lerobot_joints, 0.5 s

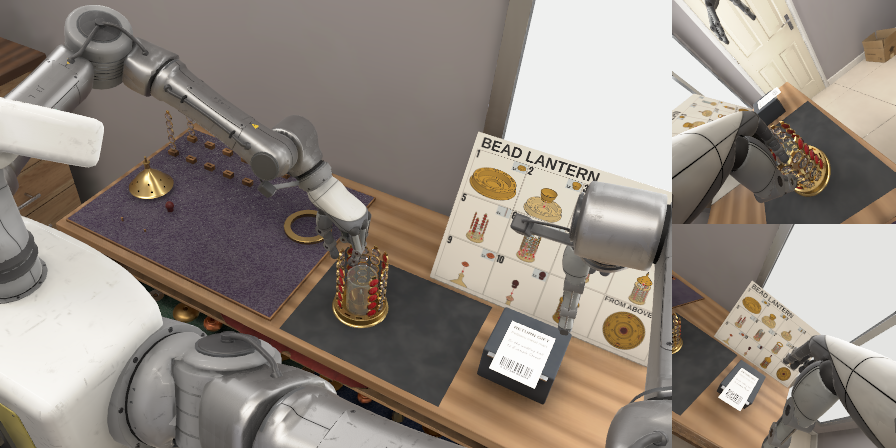R joints 62 121 -61 109 -71 51 -172, 474 -500 322, -1 0 -100, 100 0 -1, 104, tips 9 -10 133, 25 112 135, 6 113 135, -11 113 131. L joints 97 34 -98 104 106 -25 -14, 564 -111 111, 0 -6 -100, 4 100 -6, 11, tips 15 -31 134, 16 -68 135, 7 -48 71, -11 -45 65. Torso joints 679. Base. Camera -176 -509 939, 65 37 -67, 50 -86 2
{"right_j1.pos": 62.0, "right_j2.pos": 121.2, "right_j3.pos": -60.5, "right_j4.pos": 108.7, "right_j5.pos": -70.9, "right_j6.pos": 51.4, "right_j7.pos": -172.1, "right_grip.pos": 100, "right_thumb_x.pos": 8.8, "right_thumb_y.pos": -10.0, "right_thumb_z.pos": 133.1, "right_index_x.pos": 24.8, "right_index_y.pos": 112.3, "right_index_z.pos": 134.9, "right_middle_x.pos": 6.5, "right_middle_y.pos": 112.7, "right_middle_z.pos": 135.3, "right_ring_x.pos": -11.4, "right_ring_y.pos": 113.1, "right_ring_z.pos": 131.3, "left_j1.pos": 97.2, "left_j2.pos": 34.5, "left_j3.pos": -98.4, "left_j4.pos": 104.2, "left_j5.pos": 106.4, "left_j6.pos": -24.8, "left_j7.pos": -14.4, "left_grip.pos": 10, "left_thumb_x.pos": 15.3, "left_thumb_y.pos": -30.9, "left_thumb_z.pos": 134.1, "left_index_x.pos": 16.5, "left_index_y.pos": -68.0, "left_index_z.pos": 135.0, "left_middle_x.pos": 6.9, "left_middle_y.pos": -47.9, "left_middle_z.pos": 71.5, "left_ring_x.pos": -10.6, "left_ring_y.pos": -44.7, "left_ring_z.pos": 64.8, "t1.pos": 678.8, "forward.pos": 0.0, "left.pos": 0.0, "turn_left.pos": 0.0}

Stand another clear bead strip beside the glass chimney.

{"right_j1.pos": 62.0, "right_j2.pos": 121.3, "right_j3.pos": -60.5, "right_j4.pos": 108.7, "right_j5.pos": -70.8, "right_j6.pos": 51.5, "right_j7.pos": -172.1, "right_grip.pos": 100, "right_thumb_x.pos": 8.8, "right_thumb_y.pos": -9.9, "right_thumb_z.pos": 133.1, "right_index_x.pos": 24.9, "right_index_y.pos": 112.2, "right_index_z.pos": 134.9, "right_middle_x.pos": 6.5, "right_middle_y.pos": 112.7, "right_middle_z.pos": 135.4, "right_ring_x.pos": -11.4, "right_ring_y.pos": 113.0, "right_ring_z.pos": 131.4, "left_j1.pos": 98.7, "left_j2.pos": 35.3, "left_j3.pos": -97.4, "left_j4.pos": 104.7, "left_j5.pos": 108.4, "left_j6.pos": -26.0, "left_j7.pos": -14.9, "left_grip.pos": 10, "left_thumb_x.pos": 14.8, "left_thumb_y.pos": -31.8, "left_thumb_z.pos": 133.8, "left_index_x.pos": 16.6, "left_index_y.pos": -69.0, "left_index_z.pos": 134.9, "left_middle_x.pos": 7.0, "left_middle_y.pos": -48.4, "left_middle_z.pos": 78.0, "left_ring_x.pos": -10.6, "left_ring_y.pos": -43.7, "left_ring_z.pos": 70.8, "t1.pos": 678.3, "forward.pos": 0.0, "left.pos": 0.0, "turn_left.pos": 0.0}
